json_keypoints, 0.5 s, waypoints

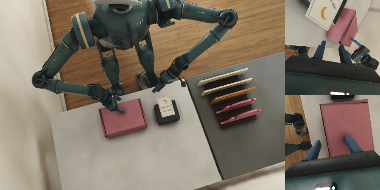R 401 -149 101, 21 45 -87, 97 -4 22, 72. L 387 66 120, 26 -73 -63, 22 -59 77, 40. Base. Camera 787 -150 1381, -30 10 -95, 32 95 0
{"right": {"points": [375.6, -202.2, 205.7, 356.3, -146.7, 91.3, 446.2, -150.3, 111.6]}, "left": {"points": [355.6, 153.3, 195.8, 393.6, 48.1, 142.9, 380.3, 83.8, 96.5]}, "base": [0.0, 0.0, 0.000]}

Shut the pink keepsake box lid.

{"right": {"points": [375.4, -201.7, 186.5, 355.1, -146.4, 72.3, 444.8, -149.9, 91.6]}, "left": {"points": [345.4, 198.7, 163.8, 392.8, 88.7, 132.9, 367.1, 108.3, 82.3]}, "base": [-0.5, 0.2, 0.000]}
